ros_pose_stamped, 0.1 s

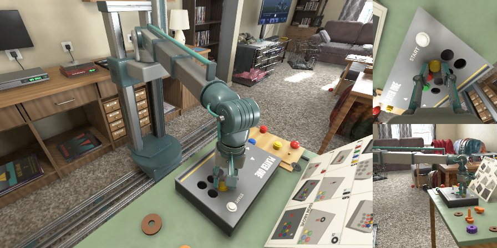R 853 -356 79, 0 0 -100, -81 -59 0, 30. Base. Camera 1004 -672 513, -57 60 -57, 72 69 1
pose: {position: {x: 0.8531, y: -0.3560, z: 0.0786}, orientation: {x: 0.892, y: -0.452, z: 0.000, w: 0.003}}
gripper: {position: 0.0298}
base: {forward: 0.0000, left: 0.0000, turn_left: 0.000}

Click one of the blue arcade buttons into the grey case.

pose: {position: {x: 0.8525, y: -0.3552, z: 0.0896}, orientation: {x: 0.892, y: -0.452, z: 0.000, w: 0.003}}
gripper: {position: 0.0388}
base: {forward: 0.0000, left: 0.0001, turn_left: 0.000}
